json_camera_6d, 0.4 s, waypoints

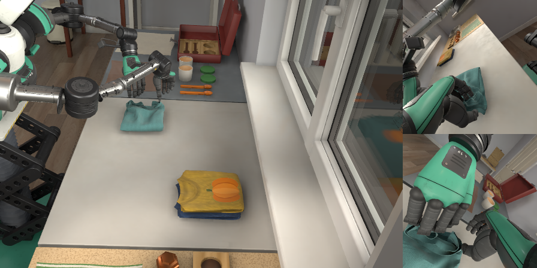R -162 -159 1569, -5 79 61, 4 -61 79, 30, tips 15 24 124, 21 70 125, 4 70 126, -12 70 122, -28 72 109. L -278 -166 1563, -4 82 56, -30 -55 78, 31, tips 15 -24 124, 21 -70 125, 4 -70 125, -13 -70 122, -27 -72 109. Base. Camera 870, 6 -81 -58
{"right": {"position": [-0.162, -0.159, 1.569], "rotation": [-0.998, -0.064, 0.003, 0.041, -0.607, 0.793], "gripper": 0.030, "thumb": [0.015, 0.024, 0.124], "index": [0.021, 0.070, 0.125], "middle": [0.004, 0.070, 0.126], "ring": [-0.012, 0.070, 0.122], "little": [-0.028, 0.072, 0.109]}, "left": {"position": [-0.278, -0.166, 1.563], "rotation": [-0.955, 0.136, -0.266, -0.296, -0.549, 0.782], "gripper": 0.031, "thumb": [0.015, -0.024, 0.124], "index": [0.021, -0.070, 0.125], "middle": [0.004, -0.070, 0.125], "ring": [-0.013, -0.070, 0.122], "little": [-0.027, -0.072, 0.109]}, "base": [0.000, 0.000, 0.000]}

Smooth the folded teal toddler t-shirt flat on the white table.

{"right": {"position": [-0.154, -0.170, 1.537], "rotation": [-0.999, -0.045, -0.026, 0.007, -0.620, 0.784], "gripper": 0.036, "thumb": [0.015, 0.022, 0.124], "index": [0.021, 0.072, 0.125], "middle": [0.004, 0.073, 0.126], "ring": [-0.012, 0.073, 0.122], "little": [-0.028, 0.075, 0.109]}, "left": {"position": [-0.282, -0.194, 1.550], "rotation": [-0.857, 0.265, -0.442, -0.513, -0.521, 0.682], "gripper": 0.035, "thumb": [0.015, -0.022, 0.124], "index": [0.021, -0.072, 0.125], "middle": [0.004, -0.072, 0.125], "ring": [-0.013, -0.073, 0.122], "little": [-0.027, -0.076, 0.109]}, "base": [0.000, 0.000, 0.000]}
